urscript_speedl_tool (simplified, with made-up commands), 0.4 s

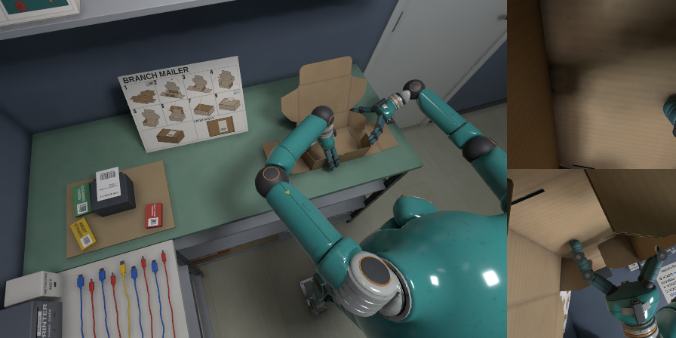R 420 878 640, -78 51 -37, 21 -33 -92, 126, tips 0 -98 130, 12 93 135, -12 93 135. L 303 932 551, 30 95 -2, -30 12 95, 113, tips 0 67 146, 12 -66 145, -12 -60 147. Base. Camera 959, 1 89 46, 100 -1 0

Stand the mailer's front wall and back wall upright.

right: speedl(in_tool([0.076, 0.023, 0.026, -0.02, 0.01, -0.80]), a=5)
right: rq_move(1)
right: set_thumb([0.000, -0.003, -0.006])
right: set_index([0.000, 0.003, -0.001])
right: set_middle([0.000, 0.003, -0.002])
left: speedl(in_tool([0.000, 0.000, 0.000, 0.00, 0.00, 0.00]), a=5)
left: rq_move(26)
left: set_thumb([0.000, 0.000, 0.000])
left: set_index([0.000, 0.000, 0.000])
left: set_middle([0.000, 0.000, 0.000])
set_base([0.000, 0.000, 0.000])
